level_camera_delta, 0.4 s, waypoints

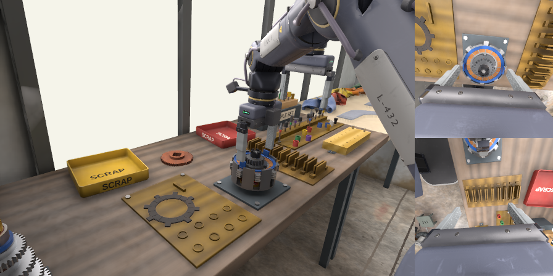R 273 162 731, 0 100 0, -69 0 72, 110. L 133 268 611, 0 100 0, 72 0 69, 109. Base. Camera 377, 1 37 93, 100 -4 0

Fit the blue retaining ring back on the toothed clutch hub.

R500500500 L500502500500500500481 B500500500
